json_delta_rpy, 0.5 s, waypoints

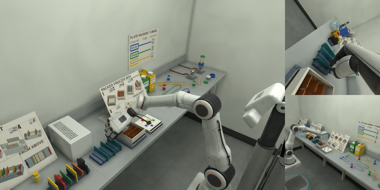R 675 124 65, 42 10 -90, 4 99 12, 0, tips 22 53 177, 23 80 179, 9 62 106, -14 57 94, -30 55 85. Base. Camera -37 800 945, 51 -69 -50, -79 -62 4

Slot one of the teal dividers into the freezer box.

{"arm": {"position": {"x": -0.5, "y": 0.0, "z": -12.9}, "rotation": {"roll": 0.0, "pitch": -0.1, "yaw": 0.0}, "thumb": {"thumb_x": 0.2, "thumb_y": -0.1, "thumb_z": 0.0}, "index": {"index_x": 0.3, "index_y": 0.1, "index_z": -0.6}, "middle": {"middle_x": 0.0, "middle_y": 0.0, "middle_z": 0.2}, "ring": {"ring_x": -0.3, "ring_y": 0.1, "ring_z": 0.2}, "little": {"little_x": 0.9, "little_y": 0.5, "little_z": 0.1}}}
